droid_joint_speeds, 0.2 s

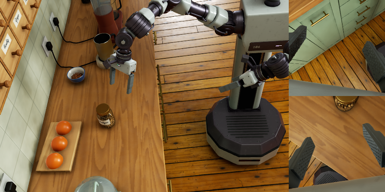R joints -17 132 -4 64 -63 36 120, 446 -692 190, 28 -23 -93, -56 -83 4, 88. L joints 116 4 -99 84 -29 39 -114, 446 -231 177, -25 -71 -66, -75 58 -33, 104. Torso joints 618. Camera 1323 -406 1118, -65 -14 -74, -7 99 -13

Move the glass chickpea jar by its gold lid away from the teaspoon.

[-0.65, -0.10, 0.17, -0.67, 0.34, 0.01, 0.25, 0.15, -0.54, -0.05, 0.17, 0.10, 0.26, -0.68, 0.31, 0.00, 0.000]
